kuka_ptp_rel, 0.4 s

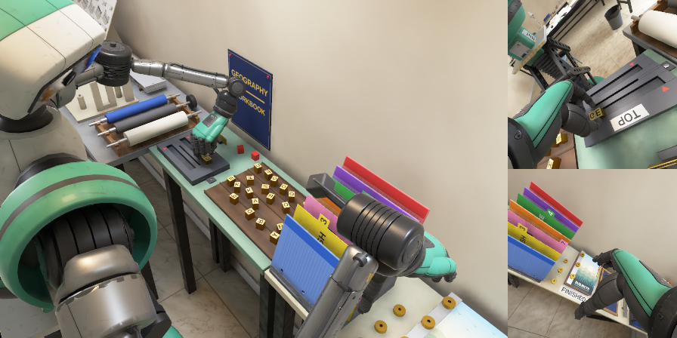R joints -8 64 53 120 75 -97 8, 380 -459 1093, 0 0 -100, 100 0 0, 96, tips 15 -12 123, 21 106 124, 4 106 125, -13 107 122, -28 104 102. L joints 87 38 -98 70 109 -106 -144, 458 245 846, -2 1 -100, 100 5 -2, 12, tips 15 -27 124, 15 -67 125, 6 -42 71, -10 -40 64, -22 -40 58. Torso joints 256. Base. Camera 24 -621 1585, 44 63 -64, 82 -58 0

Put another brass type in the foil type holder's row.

L: PTP_REL {A1 1.37, A2 -2.30, A3 1.41, A4 1.90, A5 7.43, A6 4.64, A7 16.01}
L: GRIP(10.7)
L: SET_thumb({thumb_x -1.1, thumb_y 1.1, thumb_z -0.3})
L: SET_index({index_x -0.7, index_y -1.3, index_z -0.3})
L: SET_middle({middle_x 0.0, middle_y -0.2, middle_z 0.1})
L: SET_ring({ring_x 0.0, ring_y 0.3, ring_z 0.7})
L: SET_little({little_x 0.6, little_y -0.1, little_z 0.3})
